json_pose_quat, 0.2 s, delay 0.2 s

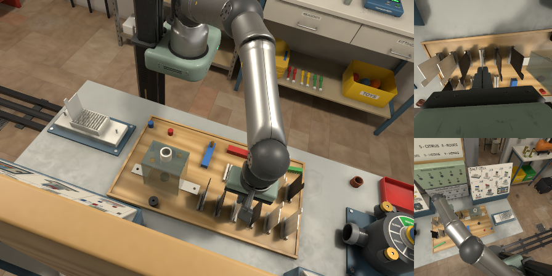R 385 -587 124, 0 7 -100, -100 0 0, 1. Base. Camera 296 -895 757, -7 59 -81, 95 28 13
{"arm": {"position": [0.385, -0.587, 0.124], "rotation": [0.024, -0.708, 0.706, 0.022], "gripper": 0.001}, "base": [0.000, 0.000, 0.000]}

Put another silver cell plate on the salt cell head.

{"arm": {"position": [0.375, -0.580, 0.197], "rotation": [0.024, -0.697, 0.716, 0.023], "gripper": 0.000}}
